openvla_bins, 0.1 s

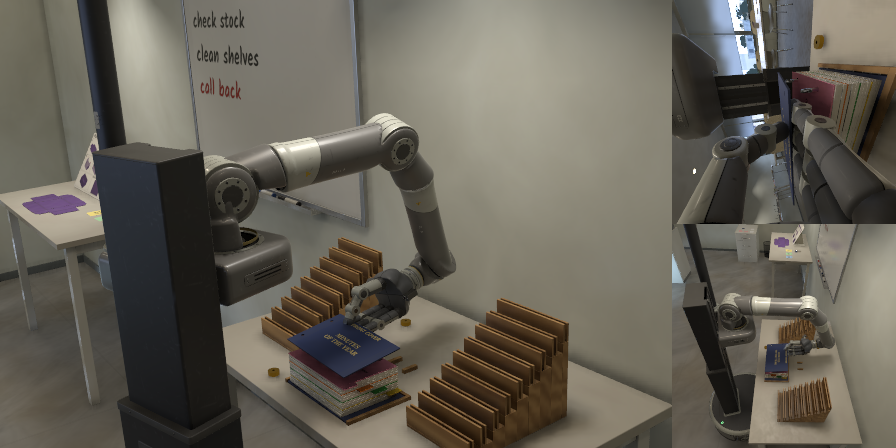R 37 219 1811, -75 45 -49, 32 89 33, 0, tips 0 -5 173, 30 13 190, 0 16 190, -30 20 191. Base. Camera 861, -6 -96 -28

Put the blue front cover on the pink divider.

128 131 129 127 128 128 0 128 128 128 128 128 128 128 128 128 128 128 128 128 128 128
